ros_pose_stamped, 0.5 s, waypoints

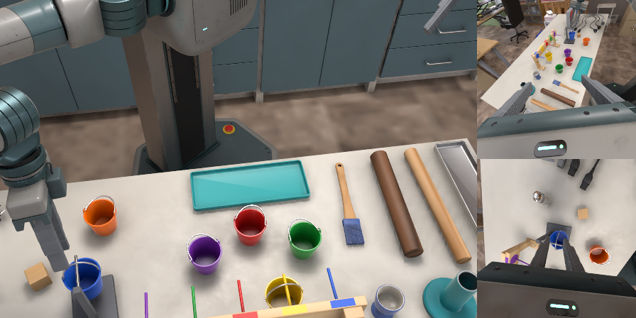R 373 -612 164, 24 -14 -96, -84 47 -27, 34. L 643 73 357, -6 -79 -61, -99 11 -4, 128. Camera 839 -663 881, -44 44 -79, 70 71 0
right_pose: {position: {x: 0.3732, y: -0.6121, z: 0.1635}, orientation: {x: -0.503, y: 0.853, z: -0.121, w: 0.068}}
right_gripper: {position: 0.0335}
left_pose: {position: {x: 0.6433, y: 0.0734, z: 0.3572}, orientation: {x: 0.592, y: -0.674, z: 0.307, w: 0.318}}
left_gripper: {position: 0.1280}

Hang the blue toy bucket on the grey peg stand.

right_pose: {position: {x: 0.3478, y: -0.5982, z: 0.2399}, orientation: {x: -0.502, y: 0.854, z: -0.118, w: 0.071}}
right_gripper: {position: 0.0696}
left_pose: {position: {x: 0.6433, y: 0.0731, z: 0.3572}, orientation: {x: 0.592, y: -0.674, z: 0.308, w: 0.318}}
